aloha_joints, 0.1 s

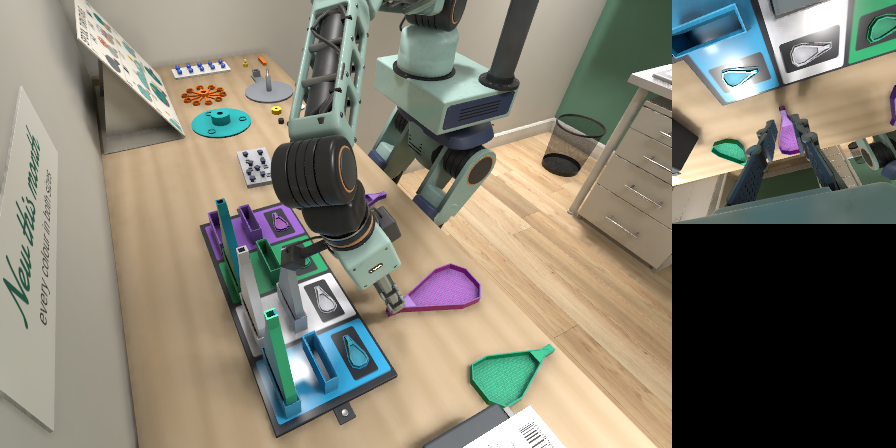R joints -29 70 34 50 -13 82 53, 410 455 65, -42 1 -91, -4 -100 0, 28. Torso joints 352. Base. Camera 658 733 543, -35 -64 -68, -89 46 3
[-0.502, 1.214, 0.585, 0.879, -0.225, 1.432, 0.926, 0.20, 0.352, 0.000, 0.000, 0.000]

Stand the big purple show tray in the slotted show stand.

[-0.499, 1.230, 0.578, 0.916, -0.225, 1.379, 0.925, 0.20, 0.352, 0.000, 0.000, 0.000]
